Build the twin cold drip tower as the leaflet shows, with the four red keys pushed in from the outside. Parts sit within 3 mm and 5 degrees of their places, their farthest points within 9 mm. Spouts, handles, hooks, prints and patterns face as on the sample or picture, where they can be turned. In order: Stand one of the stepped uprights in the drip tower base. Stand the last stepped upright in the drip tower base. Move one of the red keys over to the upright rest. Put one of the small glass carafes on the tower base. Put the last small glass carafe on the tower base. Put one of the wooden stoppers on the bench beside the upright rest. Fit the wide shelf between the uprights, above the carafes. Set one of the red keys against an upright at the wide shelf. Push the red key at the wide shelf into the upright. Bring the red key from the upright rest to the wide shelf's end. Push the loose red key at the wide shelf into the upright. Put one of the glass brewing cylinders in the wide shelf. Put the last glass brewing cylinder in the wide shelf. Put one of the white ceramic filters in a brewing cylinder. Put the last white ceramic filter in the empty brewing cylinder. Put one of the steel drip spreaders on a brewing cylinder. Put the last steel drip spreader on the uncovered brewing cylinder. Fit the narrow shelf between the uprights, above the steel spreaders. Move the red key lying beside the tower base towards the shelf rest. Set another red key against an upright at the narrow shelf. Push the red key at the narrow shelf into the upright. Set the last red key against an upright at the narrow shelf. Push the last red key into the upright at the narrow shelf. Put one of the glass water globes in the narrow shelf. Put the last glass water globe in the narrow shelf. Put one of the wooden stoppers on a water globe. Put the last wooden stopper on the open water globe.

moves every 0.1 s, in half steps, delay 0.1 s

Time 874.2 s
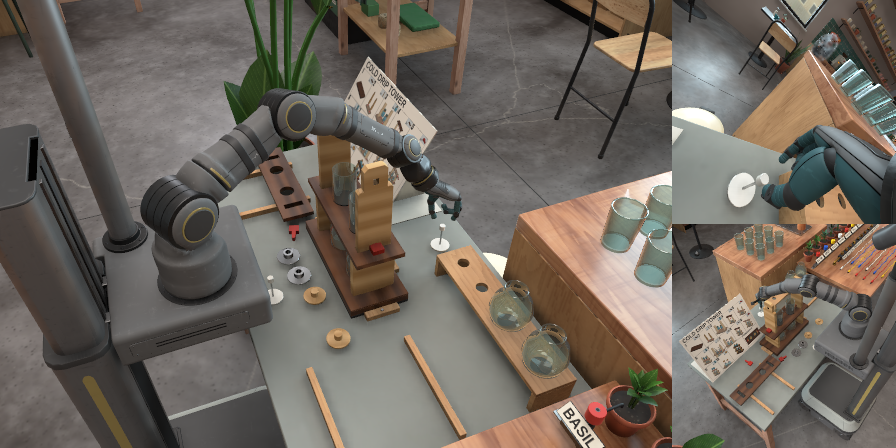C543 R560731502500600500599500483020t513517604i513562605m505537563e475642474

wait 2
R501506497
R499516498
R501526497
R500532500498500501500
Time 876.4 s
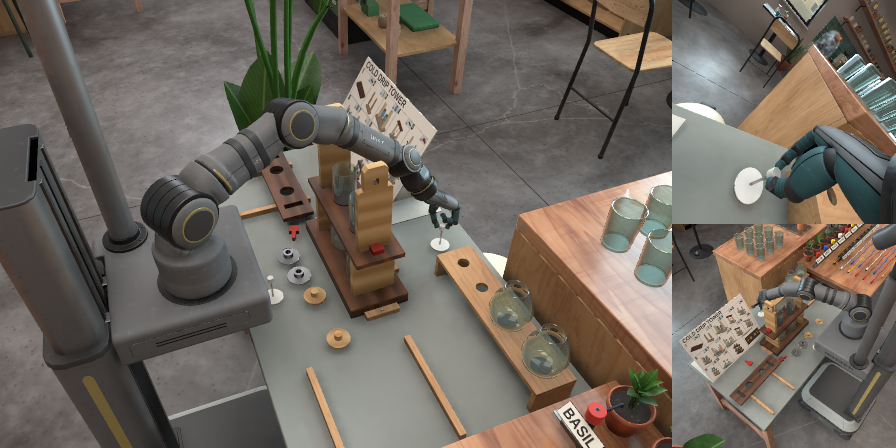C543 R560738502500600499599500483004t513526605i513550606m505537563e476647474

Rt500503499i501495498m500500499
Rt501508497i502491496m500500497
Rt502511497i502489496
Rm500500497
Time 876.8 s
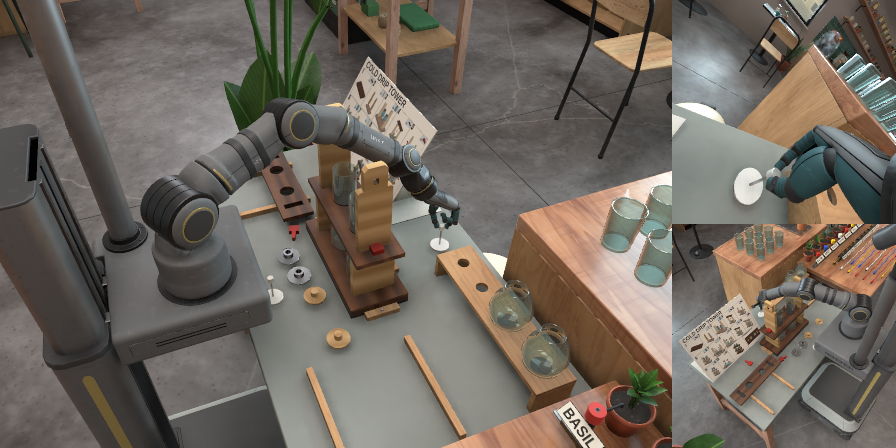C543 R560738502500600499599500483003t513526604i514548605m505537561e476647474

Rt501511497m500500497
R500496500
R500488500m500500497
R500476500
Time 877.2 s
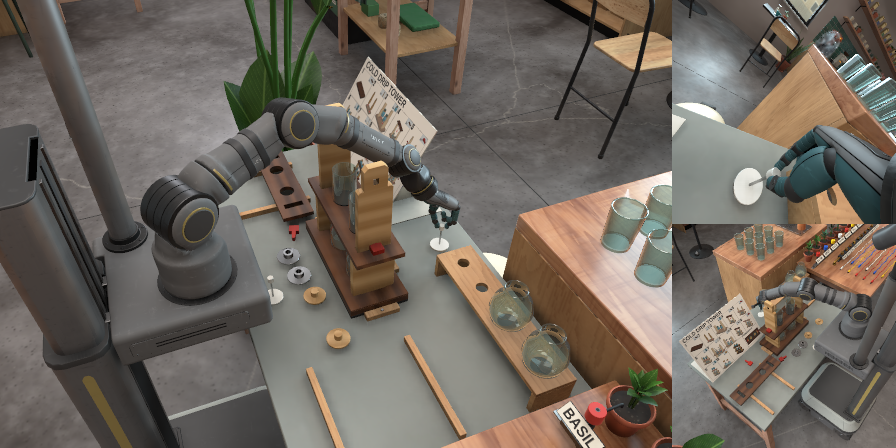C543 R560738502500600499599500483003t513527604i514548605m505537558e476647474

R498454501503500498500
R496430505507500496500m500500498
R489404513513500490500
R482386520521500485500
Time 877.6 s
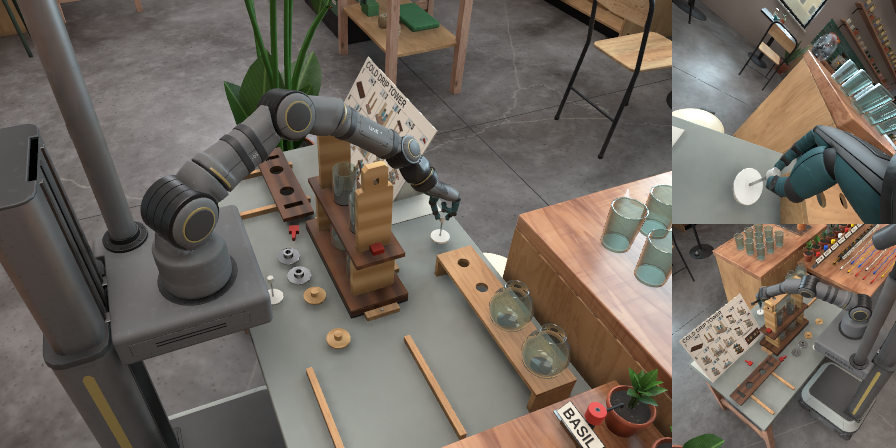C543 R560730503502600502599499483003t513527604i514548605m505537555e474642474

R468380524529500478500m500500498
R457380521532500476500
R440386517534502475500
R430390512531502477500
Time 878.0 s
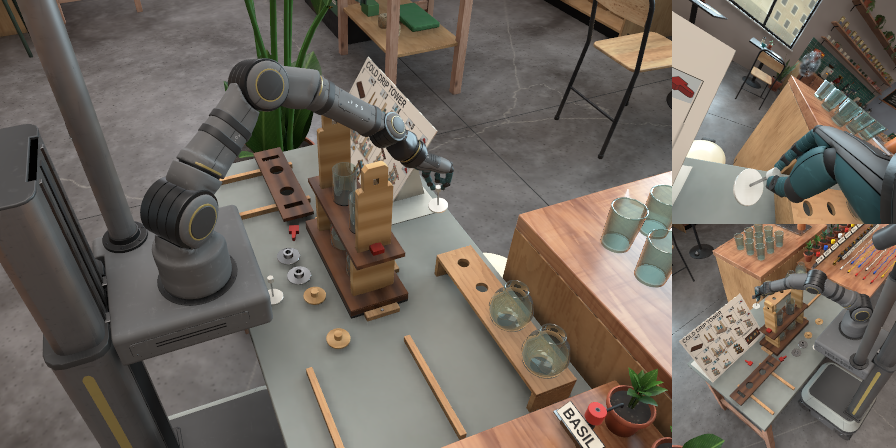C543 R554710507514597518598489483003t513527604i514548605m505537553e463627474

R421394508523500484500
R413398503513500490500
R409404496500500500500
R405408494489500509500
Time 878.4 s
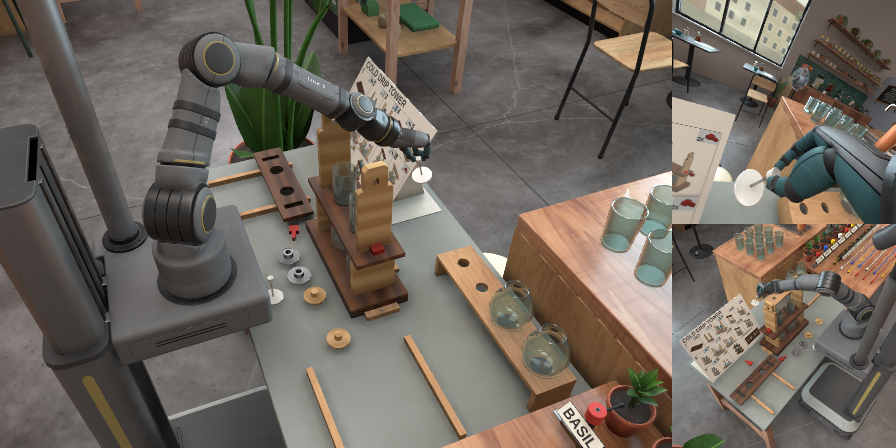C543 R541691509523592530596482480003t513527604i514548605m505537553e444615473

R402414489478500518500
R400418485469500523500
R396426483464500526500t502510497m500501499
R394432479464500526500
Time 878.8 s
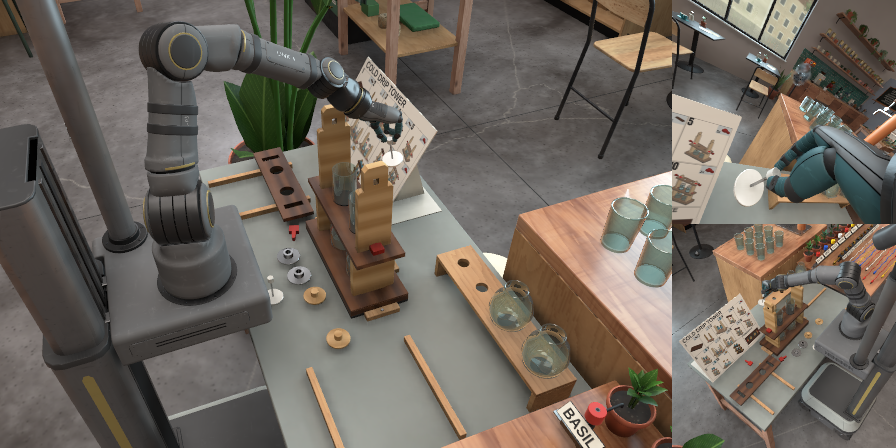C543 R524677507515597519598489482003t513527604i514548605m505537553e434604460

R394446475468500524500
R399462472475500520500
R421492477482500513500
R448518482
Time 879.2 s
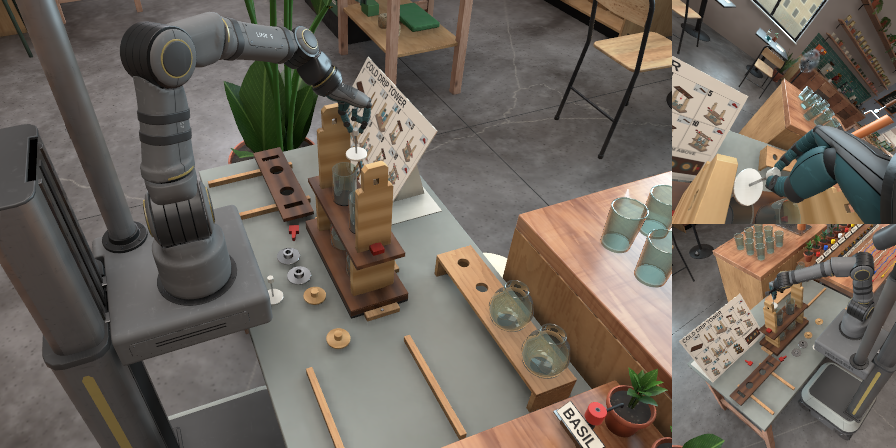C543 R504669502501600502599499483004t513527604i514548605m505538552e433598443

R476532491
R492532495
R499520498
hold
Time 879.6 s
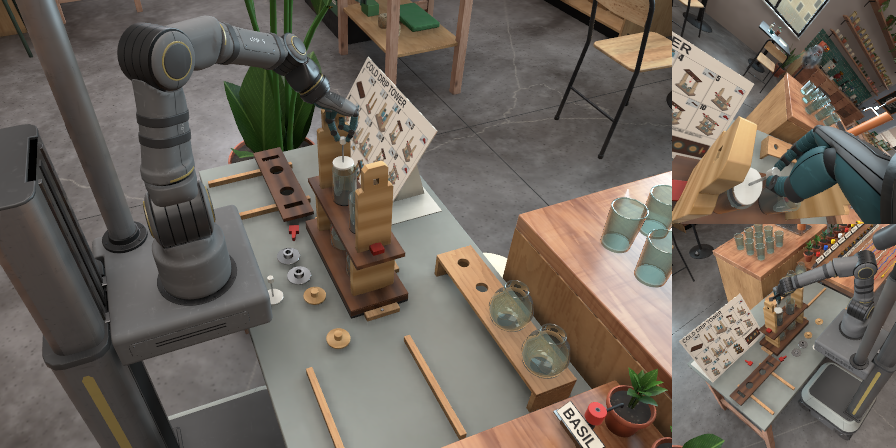C543 R501674501500600500599500483004t513527604i514548605m505538552e433598443

hold
hold
R502500499497500499500
R502502499496500498500
R502508499495500496500
